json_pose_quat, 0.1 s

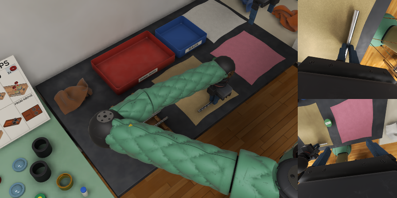R 611 -300 288, 0 0 -100, 0 -100 0, 110. L 536 -14 27, 0 0 -100, -100 2 0, 11. Base. Camera 106 683 1091, 46 -37 -81, -62 -78 0
{"right": {"position": [0.611, -0.300, 0.288], "rotation": [0.000, -1.000, 0.000, 0.001], "gripper": 0.110}, "left": {"position": [0.536, -0.014, 0.027], "rotation": [0.000, 0.702, -0.713, 0.001], "gripper": 0.011}, "base": [0.000, 0.000, 0.000]}

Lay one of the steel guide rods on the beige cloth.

{"right": {"rotation": [0.001, -1.000, 0.000, 0.001]}, "left": {"position": [0.535, -0.013, 0.021], "rotation": [0.000, 0.701, -0.713, 0.001], "gripper": 0.000}}
